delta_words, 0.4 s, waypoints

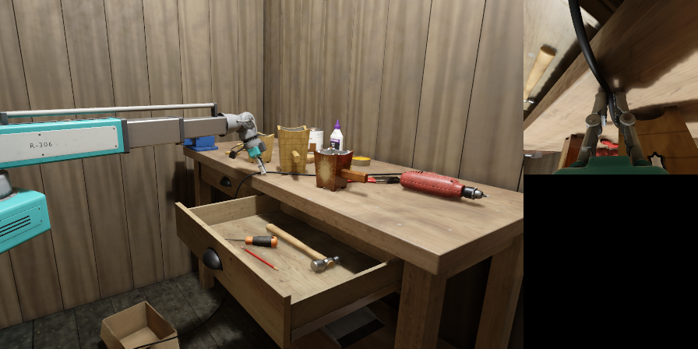R 8 313 1246, 38 92 -9, 22 0 97, 6. Camera 488, 0 25 97, 100 0 0

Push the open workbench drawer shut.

R away 1 tipaway 0 open 48
